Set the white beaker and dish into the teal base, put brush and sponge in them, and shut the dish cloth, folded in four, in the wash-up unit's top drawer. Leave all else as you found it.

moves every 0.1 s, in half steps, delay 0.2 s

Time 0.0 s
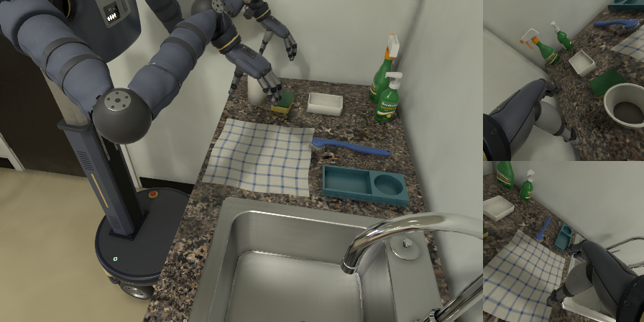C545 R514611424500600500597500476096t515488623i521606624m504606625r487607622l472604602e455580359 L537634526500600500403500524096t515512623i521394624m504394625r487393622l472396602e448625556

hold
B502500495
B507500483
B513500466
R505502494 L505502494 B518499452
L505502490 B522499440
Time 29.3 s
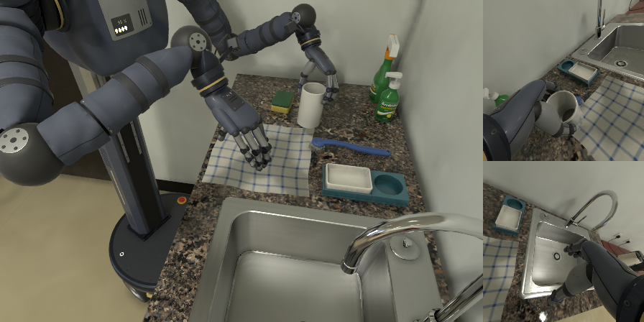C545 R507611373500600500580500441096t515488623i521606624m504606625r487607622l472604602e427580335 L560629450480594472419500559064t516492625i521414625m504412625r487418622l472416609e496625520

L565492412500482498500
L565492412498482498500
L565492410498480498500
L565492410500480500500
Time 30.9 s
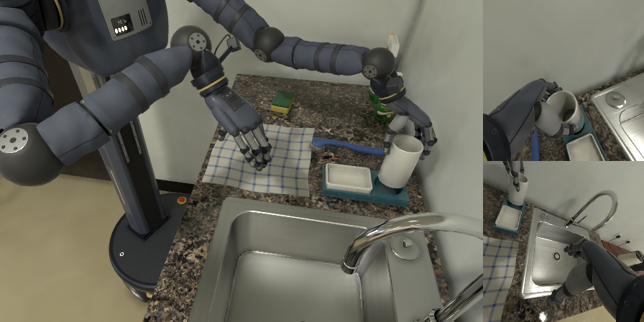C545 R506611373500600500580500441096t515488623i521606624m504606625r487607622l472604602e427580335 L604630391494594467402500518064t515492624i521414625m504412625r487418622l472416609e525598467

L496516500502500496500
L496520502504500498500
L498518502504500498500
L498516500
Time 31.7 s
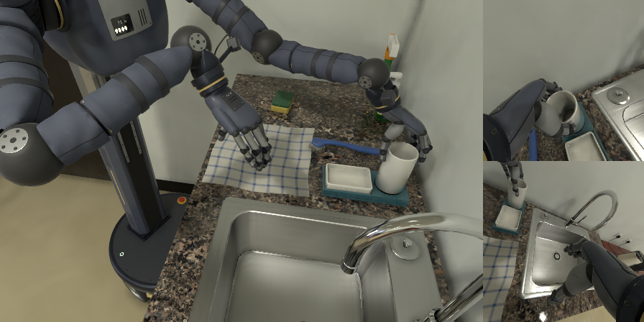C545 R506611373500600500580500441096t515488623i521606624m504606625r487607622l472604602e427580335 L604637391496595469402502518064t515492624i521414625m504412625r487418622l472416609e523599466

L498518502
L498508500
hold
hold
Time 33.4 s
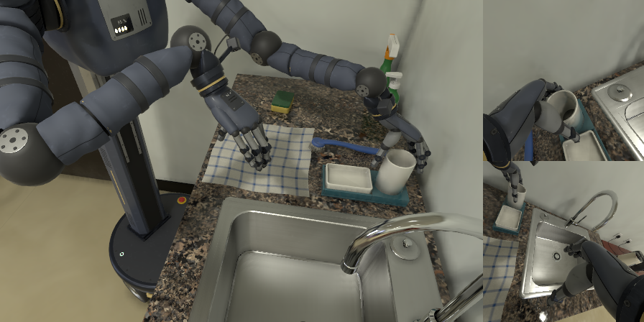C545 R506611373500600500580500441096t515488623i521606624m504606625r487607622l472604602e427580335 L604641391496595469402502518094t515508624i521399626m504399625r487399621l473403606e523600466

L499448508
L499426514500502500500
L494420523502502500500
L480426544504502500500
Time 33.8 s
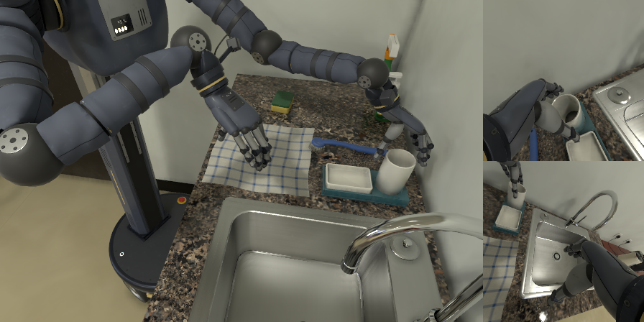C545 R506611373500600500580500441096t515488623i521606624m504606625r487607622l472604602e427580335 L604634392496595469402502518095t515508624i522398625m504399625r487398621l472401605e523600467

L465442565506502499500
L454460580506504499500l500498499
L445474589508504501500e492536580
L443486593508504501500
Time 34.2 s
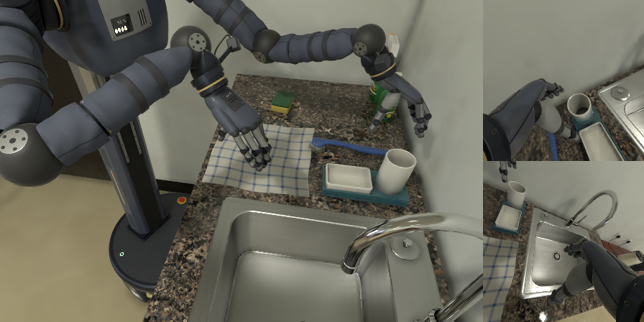C545 R506611373500600500580500441096t515488623i521606624m504606625r487607622l472604602e427580335 L599620403497596472402503519095t515508624i522398625m504399625r487398621l472401605e524603475

L443494593508504501500
L443500593508504501500
L443504593510504499500
L443508593510504499500
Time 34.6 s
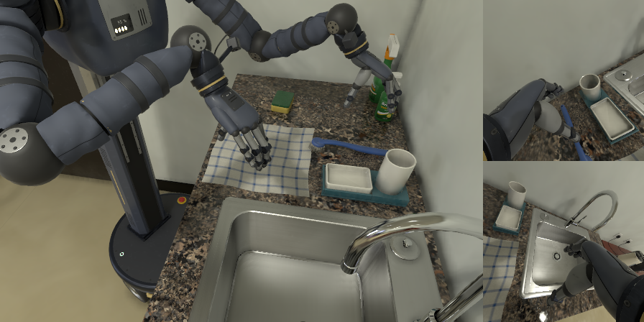C545 R506611373500600500580500441096t515488623i521606624m504606625r487607622l472604602e427580335 L586617424497597477402502522095t515508624i522398625m504399625r487398621l472399604e521611492

L443510593508504501500
L443514593508504501500
L443516593510504501500
L443522591510504501500
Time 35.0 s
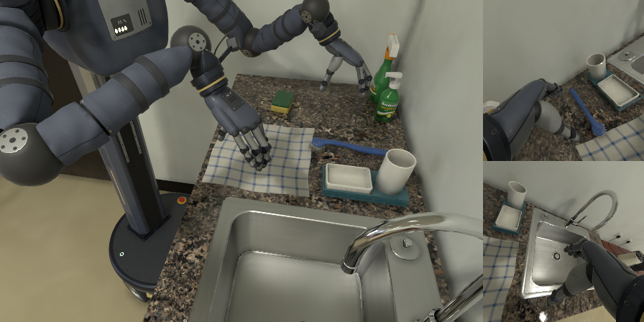C545 R506611373500600500580500441096t515488623i521606624m504606625r487607622l472604602e427580335 L574618444498599483403502524095t515508624i522398625m504399625r487398621l472399604e514616511

L445526589508504499500
L445534589508504499500
L447540587508504501500
L450550583508504501500
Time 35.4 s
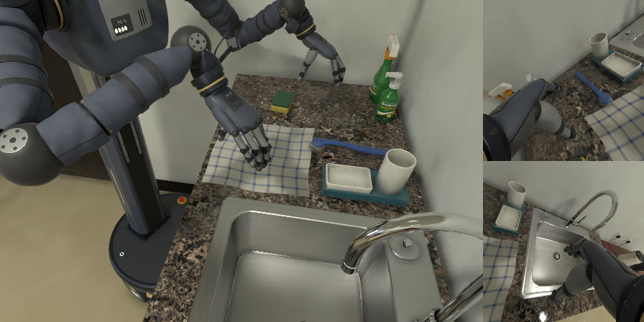C545 R506611373500600500580500441096t515488623i521606624m504606625r487607622l472604602e427580335 L560624466499600490404502528095t515508624i522398625m504399625r487398621l472399604e497617535

L452558578508502499500
L453566572508502499500
L457570568506502501500
L462570561506502501500
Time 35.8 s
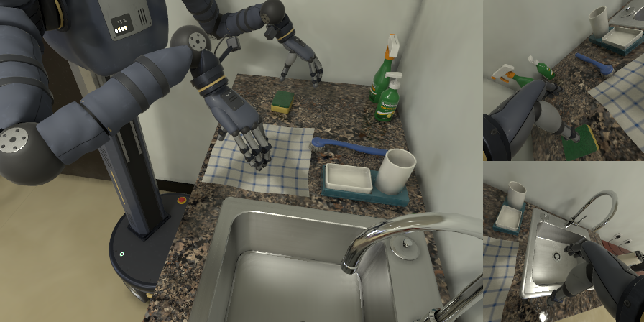C545 R506611373500600500580500441096t515488623i521606624m504606625r487607622l472604602e427580335 L549637483500600496405501530095t515508624i522398625m504399625r487398621l472399604e475616549

L469566551506502499500
L481554530
L493540511
L498522502
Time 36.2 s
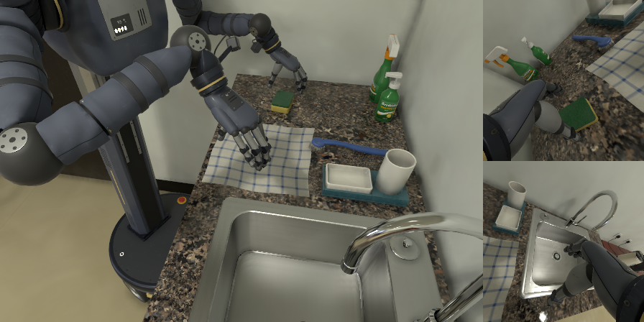C545 R506611373500600500580500441096t515488623i521606624m504606625r487607622l472604602e427580335 L543650494500600499405500531095t515508624i522398625m504399625r487398621l472399604e459613554

hold
hold
hold
L500514496500502500500t500492500i499507500m500508500r500509500l500507503
L501530494t500489500i499511500m500512500r500513500l500510504
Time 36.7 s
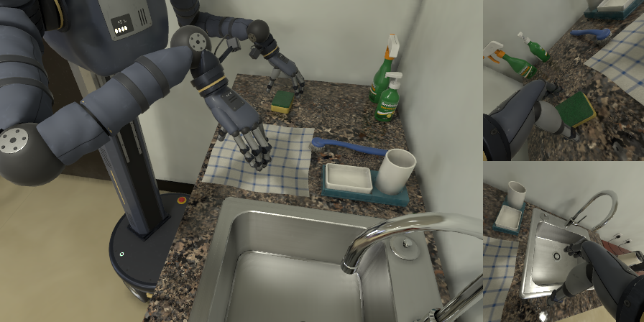C545 R506611373500600500580500441096t515488623i521606624m504606625r487607622l472604602e427580335 L542653495500600499405500531095t515508624i522398625m504399625r487398621l472399604e457614553

L501532494500502500500t500489500i500510500m500512500r500513500l500511504
L501524494500502500500t499491500i500510500m500512500r500513500l500509501
L498514498t499489500i500510500m500511500r500506500l500502500
L500504500t500490500i500510500m500505500r500505500l500500499
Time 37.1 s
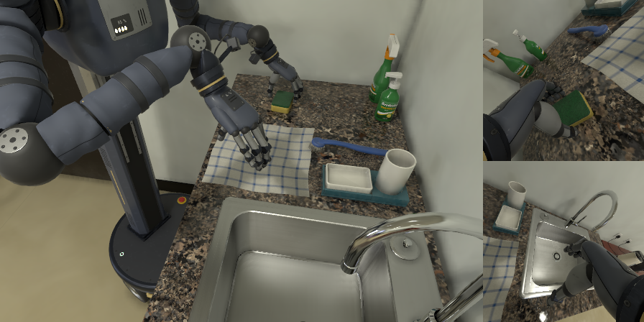C545 R506611373500600500580500441096t515488623i521606624m504606625r487607622l472604602e427580335 L543658494500600499405500532074t516497625i521408626m504409625r487410621l473412609e457615552

Lt500498500i500503500m500505500r500504500l500502499
Lt500497500i500504500
hold
hold
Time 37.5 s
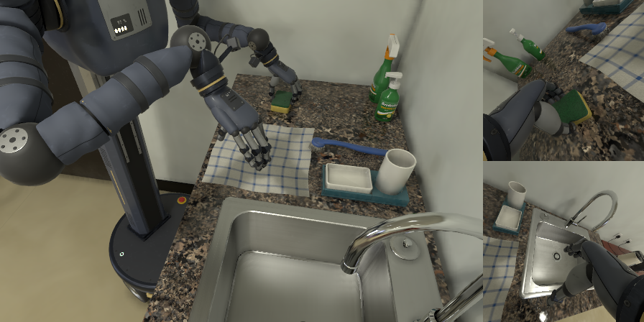C545 R506611373500600500580500441096t515488623i521606624m504606625r487607622l472604602e427580335 L543660493500600500406500533057t515490625i521418626m504417626r487417621l473415609e457615552

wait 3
Lt500501500
Lt500497499r500506500l500505500
Lt500492499i500504499m500503499
Lt500487499i500506499m500504499
Lt500487499i500507499m500505499r500504500l500503500
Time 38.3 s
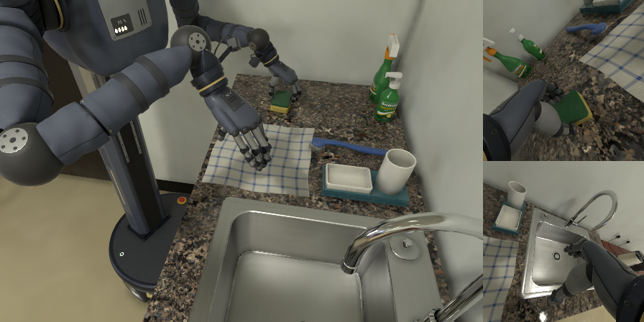C545 R506611373500600500580500441096t515488623i521606624m504606625r487607622l472604602e427580335 L543660493500600500406500533056t515491624i521420626m504420626r487422621l473420609e457615552

Lt500488499i500507499m500505499r500504500l500504500
Lt500492500m500505500r500505500l500504500
Lt500495500i500504500r500505500l500504500
L500498500t500497500r501505500
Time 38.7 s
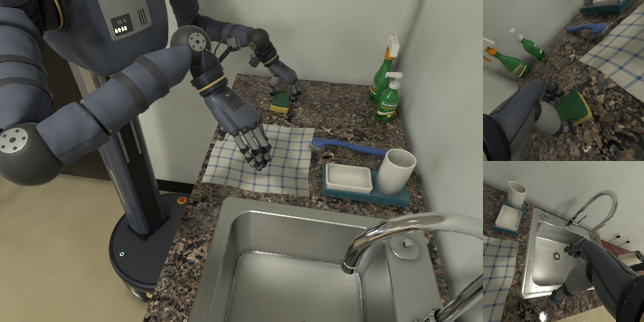C545 R506611373500600500580500441096t515488623i521606624m504606625r487607622l472604602e427580335 L543660493500600500406500533045t516484624i521424625m504424625r487425622l473425609e457615552

L500478500500502500500l500502500
L501458494500506500500t500497500r500504500
L509452471500516500500t499497500i500502500l500501500
L519456446500526500500
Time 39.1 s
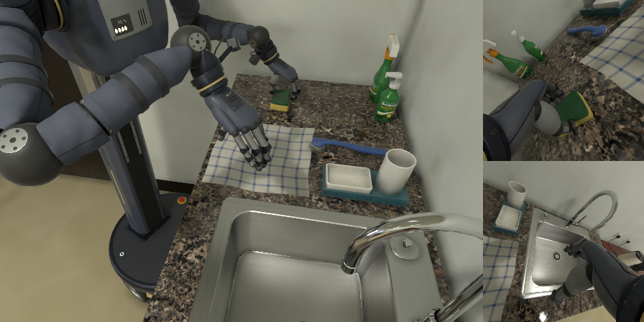C545 R506611373500600500580500441096t515488623i521606624m504606625r487607622l472604602e427580335 L543655493500600500406500535046t516486625i521425625m504426625r488429622l473429609e458614553

L528470424500532500500
L533484411500534500500t499496499
L535490405500536500500
L533490407500538500500
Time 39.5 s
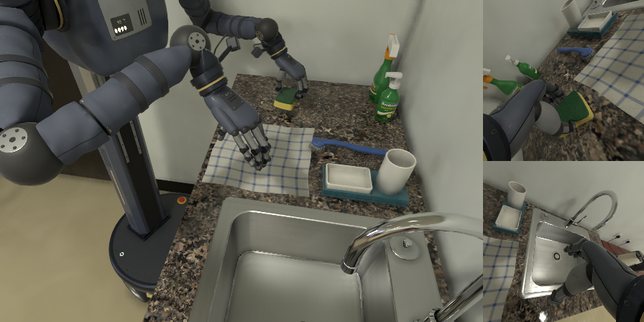C545 R506611373500600500580500441096t515488623i521606624m504606625r487607622l472604602e427580335 L548649478500600500416500555048t516488625i521425625m504426625r487430622l473429609e477614552

L531490407498538500500t499496500i500501500
L531490407498538500500
L533492405498538500500
L533492405498536500500
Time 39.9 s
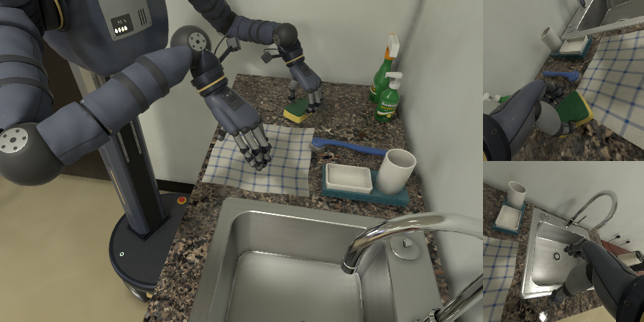C545 R506611373500600500580500441096t515488623i521606624m504606625r487607622l472604602e427580335 L554647460500600500433500574049t516489624i521424626m504426625r487430622l473429609e492614544

L531490405498536500500
L531490405498538500500
L531490405498538500500
L531490405498536500500
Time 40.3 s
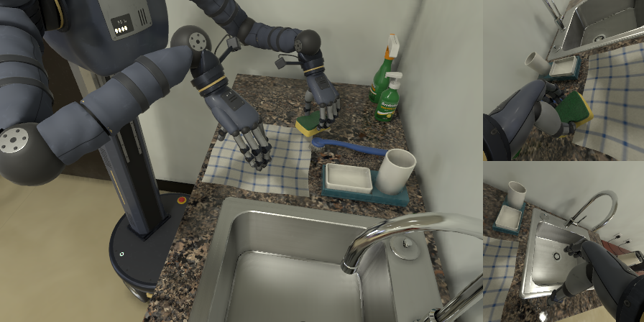C545 R506611373500600500580500441096t515488623i521606624m504606625r487607622l472604602e427580335 L562645439500600500456500590049t516489625i521424626m504426625r487430622l473429609e508614529

L531490405498536500500
L533490405498538500500
L533490405500538500500
L531492407500536498500
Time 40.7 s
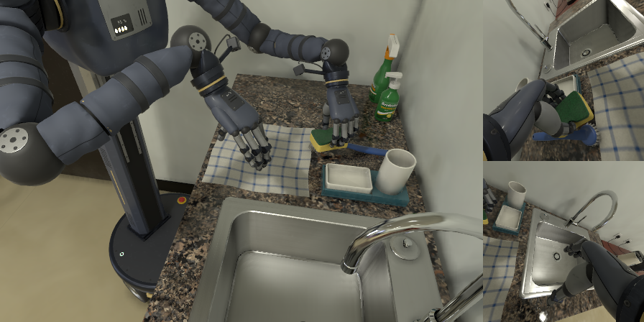C545 R506611373500600500580500441096t515488623i521606624m504606625r487607622l472604602e427580335 L569643419499600500483500599049t516489625i521424626m504426625r487430622l473429609e520611508

L528496416498534498500
L525504430498530500500
L514516457498520500500
L506526482500510498500
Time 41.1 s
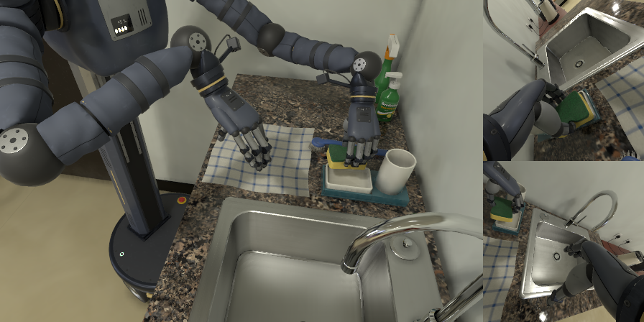C545 R506611373500600500580500441096t515488623i521606624m504606625r487607622l472604602e427580335 L576642399499600500510500599049t516489625i521424626m504426625r487430622l473429609e528601483

L502520498500504498500
hold
hold
hold
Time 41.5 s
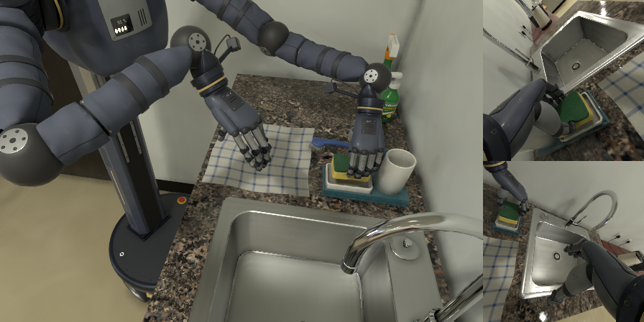C545 R506611373500600500580500441096t515488623i521606624m504606625r487607622l472604602e427580335 L577646395500600500518500598049t516489625i521424626m504426625r487430622l473429609e528596473

L498506500500504496500
L498510498501508492500
L498512498503508494500
L498512500502504496500
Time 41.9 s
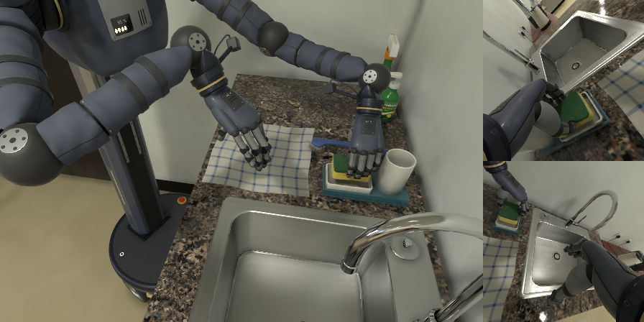C545 R506611373500600500580500441096t515488623i521606624m504606625r487607622l472604602e427580335 L577646395502600500520500598049t516489625i521424626m504426625r487430622l473429609e528596473

L500514500500502498500
L500518500
L500518500
L500518502
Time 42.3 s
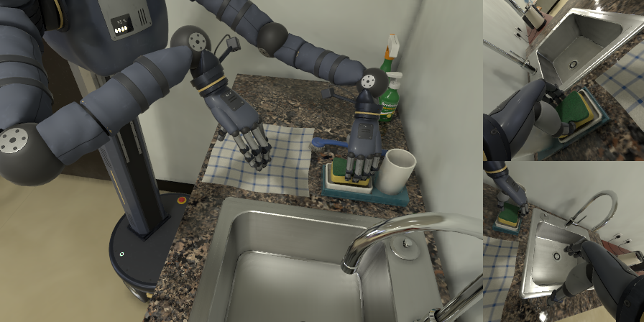C545 R506611373500600500580500441096t515488623i521606624m504606625r487607622l472604602e427580335 L577650395504600501523498597049t516489625i521424626m504426625r487430622l473429609e528597472

hold
L498504500
hold
L500500500
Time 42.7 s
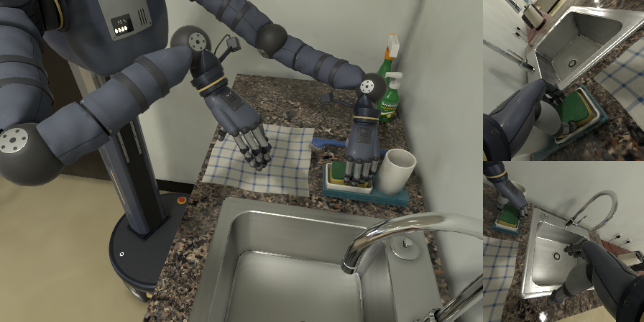C545 R506611373500600500580500441096t515488623i521606624m504606625r487607622l472604602e427580335 L577652395504600501523498597049t516489625i521424626m504426625r487430622l473429609e527597471

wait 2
Lt499501501i500495501m500495501r500494501l500495501
Lt499510501i500484501m500483501r500480501l499480499
Lt500516500i500480500m500476500r501472499l499475497
Lt500515499i500482499m500480499r501477498l500478495
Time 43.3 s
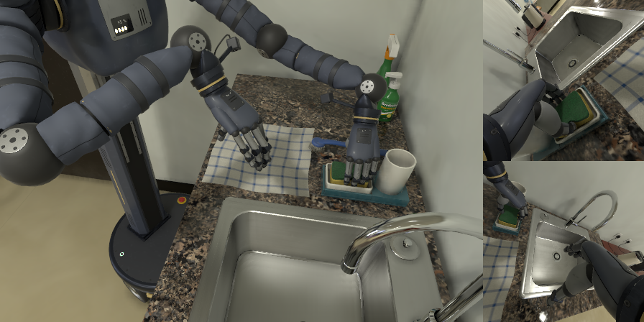C545 R506611373500600500580500441096t515488623i521606624m504606625r487607622l472604602e427580335 L577653395504600501523498597055t515491625i521421626m504423626r487426623l473426610e527597471

Lt500508499
hold
hold
L500476500t500497500i500503500m501504500r500504500l500503501
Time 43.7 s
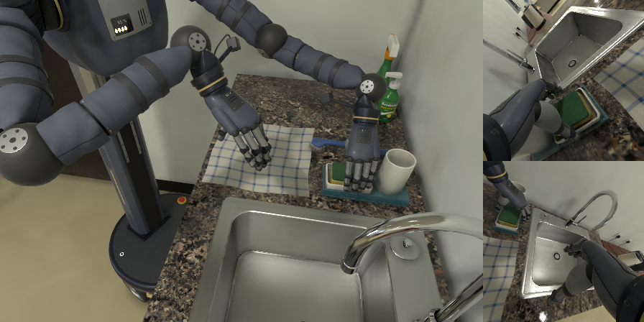C545 R506611373500600500580500441096t515488623i521606624m504606625r487607622l472604602e427580335 L577653395504600501523498597092t515507625i521400626m503400625r488400622l472400605e527597471

L500450504t500490500i500511500m501512500r500512500l500510504
L500438524500498500500t500490500m500512500r500512500l500508503
L497444548500496502500t500491499i500509499m500512500r500512500l500508503
L497472576500494502500t500491499i500510499m500511500r500511500l500509501
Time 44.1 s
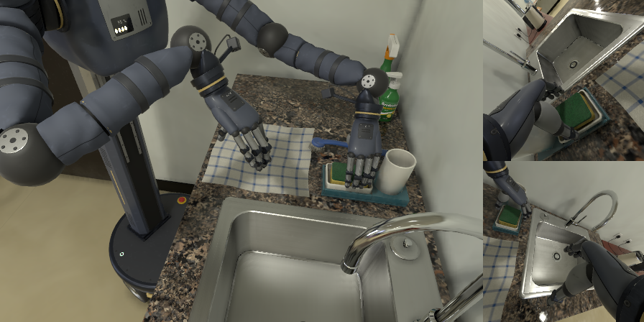C545 R506611373500600500580500441096t515488623i521606624m504606625r487607622l472604602e427580335 L577647395504600501523498597083t515503625i521405626m504404625r488404622l472404606e528597473

L496504598500492504500t500490500i500509500m500505500r500505500
L497522608499490506500t500495500m500505500r500504500l500505500
L498526606500492504500t500496500l500502500
L497528596500492504500t500493500i500504500m500503500
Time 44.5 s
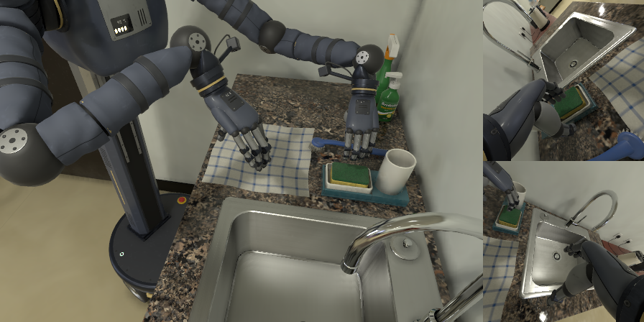C545 R506611373500600500580500441096t515488623i521606624m504606625r487607622l472604602e427580335 L576642413503600501517499598055t515489624i521419625m504418625r488418621l472417609e527604495

L496532582500494504500t500498500i500501500m500501500
L497534552500496502500
L500532522
L500520504i500499500
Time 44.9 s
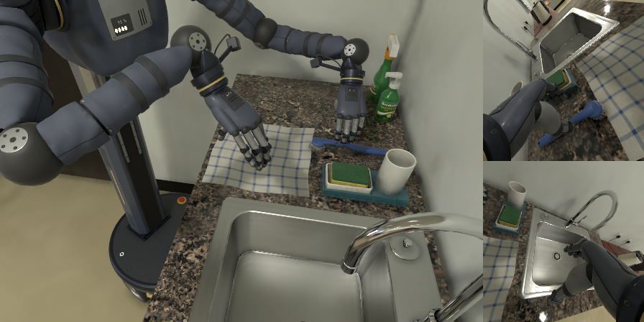C545 R506611373500600500580500441096t515488623i521606624m504606625r487607622l472604602e427580335 L576647431501600500512500599047t515484624i521422626m504421625r488419622l472418609e524607508

hold
hold
hold
hold
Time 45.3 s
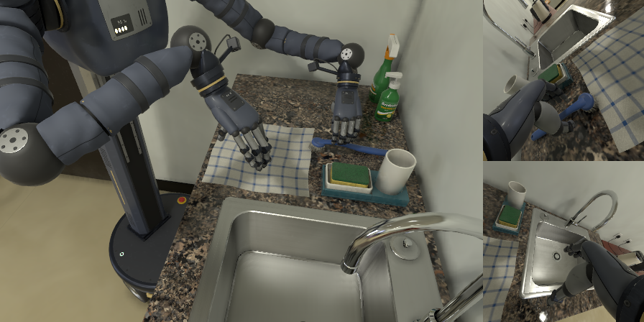C545 R506611373500600500580500441096t515488623i521606624m504606625r487607622l472604602e427580335 L576652434500600500512500599050t515485624i521421626m504421625r488419622l472418609e522608510

hold
L500516498500502500500t500495500i500505500m500505500r500505500l500505500
L500532496500506500500
L500534496500508500500i500505500m500505500r500505500l500505500
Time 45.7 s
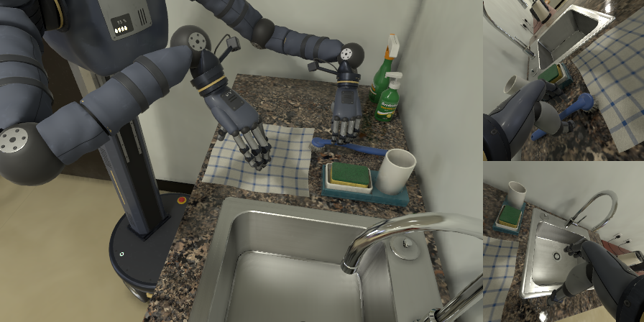C545 R506611373500600500580500441096t515488623i521606624m504606625r487607622l472604602e427580335 L576652434500600500512500599050t515485624i521421626m504421625r488420622l472418609e522608509

L500526496500506500500t500496500i500506500m500505500r500505500l500505500
L500516498t500496500i500506500m500505500r500505500l500505500
Lt500496500i500506500m500505500r500505500l500505500
Lt500496500i500506500m500505500r500505500l500505500
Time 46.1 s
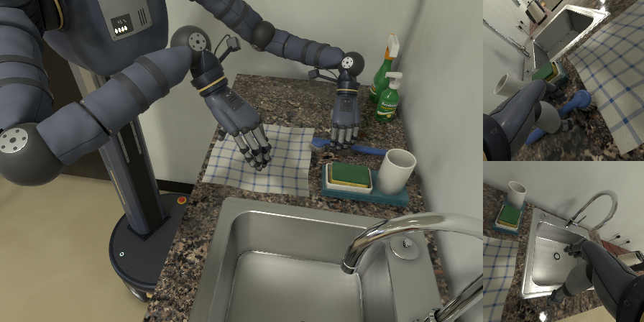C545 R506611373500600500580500441096t515488623i521606624m504606625r487607622l472604602e427580335 L575658433500600500516500599037t515480624i521428626m504428625r488427622l472425609e522609506

Lt500496500i500506500m500505500r500505500l500505500
Lt500496500i500506500m500505500r500505500l500505500
Lt500495500i500506500m500505500r500505500l500505500
Lt500495500i500506500m500505500r500505500l500505500
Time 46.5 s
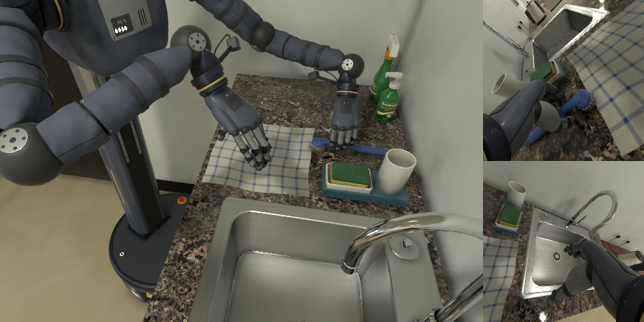C545 R506611373500600500580500441096t515488623i521606624m504606625r487607622l472604602e427580335 L576659433500600500516500599025t515475625i521436626m504434625r488433622l472432609e522609506

Lt500495500i500506500m500505500r500505500l500505500
Lt500495500i500507500m500505500r500505500l501505500
Lt499500500i500502499m500505500r500505500l501505500
Lm500506500r500505500l500505500
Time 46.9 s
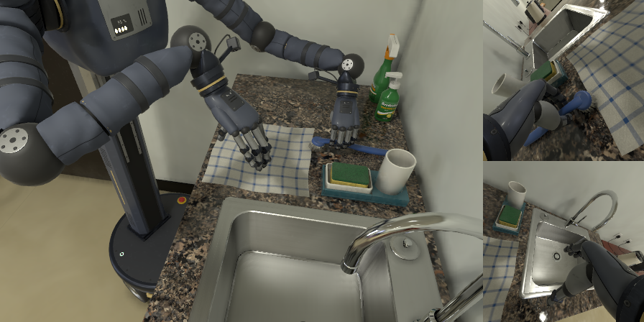C545 R506611373500600500580500441096t515488623i521606624m504606625r487607622l472604602e427580335 L576659433500600500516500599016t515471625i521441626m504440625r488438622l472437609e522609506

Lt500492498i500507498m500501499r500508500l500508500
Lt502480494i500511497m500502498r500507500
Lt503470489i499516495m500504497r500503499
L498496500t503468487i498517493m500506497r500505498
